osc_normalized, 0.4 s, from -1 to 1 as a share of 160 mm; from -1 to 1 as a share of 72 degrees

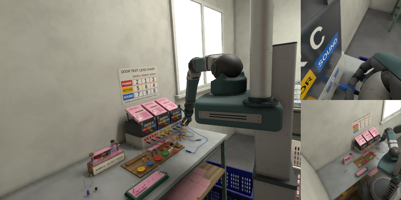R 502 -478 33, 53 22 -82, -19 -91 -37, 0, tips 18 35 106, 19 56 108, 6 45 62. Camera -76 733 527, 58 -79 -18, -81 -57 -10

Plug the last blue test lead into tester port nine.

[0.002, 0.002, 0.003, 0.000, 0.000, 0.000, 1.00, 0.005, 0.044, -0.037, 0.013, -0.038, -0.037, 0.000, 0.000, 0.000]
